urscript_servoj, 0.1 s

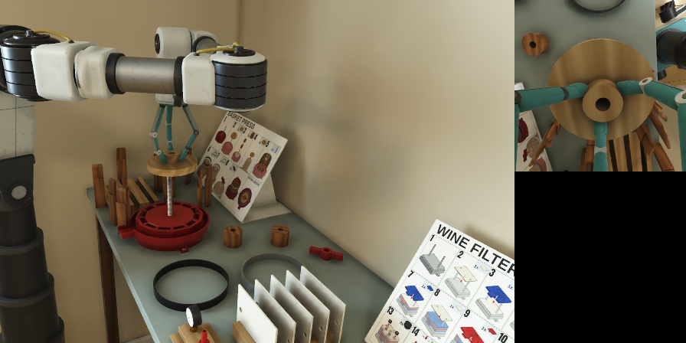R joints 92 60 -87 126 -87 93 124, 354 -186 267, -1 0 -100, -54 84 0, 35, tips 0 -22 198, 22 13 199, -21 12 199. Torso joints 490. Base. Camera -320 -1073 674, 70 61 -37, 67 -74 6
servoj([1.6005, 1.0436, -1.5164, 2.1989, -1.5111, 1.6318, 2.1561])
rq_move(204)
set_thumb([0.000, -0.022, 0.198])
set_index([0.022, 0.013, 0.199])
set_middle([-0.021, 0.012, 0.199])
set_torso([0.490])
set_base([0.000, 0.000, 0.0000])

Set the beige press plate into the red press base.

servoj([1.6260, 0.8740, -1.5287, 2.0977, -1.4979, 1.6263, 2.2249])
rq_move(226)
set_thumb([0.000, 0.002, 0.190])
set_index([-0.012, -0.007, 0.184])
set_middle([0.013, -0.005, 0.185])
set_torso([0.489])
set_base([0.000, 0.000, 0.0001])
